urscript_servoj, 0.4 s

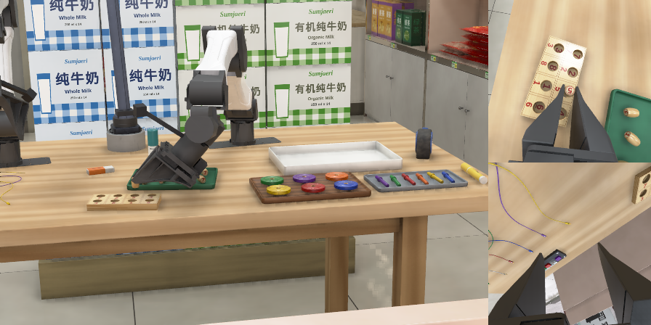R joints -8 -17 121 47 86 27, 339 -306 123, 48 1 -88, 48 83 27, 75. L joints 25 55 56 57 49 108, 484 -56 53, -14 -66 -74, -98 20 0, 15. Camera 2077 -316 496, -93 28 -25, 30 95 -2
servoj([-0.1337, -0.2904, 2.1123, 0.8266, 1.5013, 0.4696]) # right
rq_move(0) # right
servoj([0.4363, 0.9613, 0.9834, 0.9956, 0.8573, 1.8787]) # left
rq_move(205) # left

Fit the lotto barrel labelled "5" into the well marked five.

servoj([0.4362, 0.9646, 0.9911, 0.9860, 0.8530, 1.8695]) # left
rq_move(213) # left
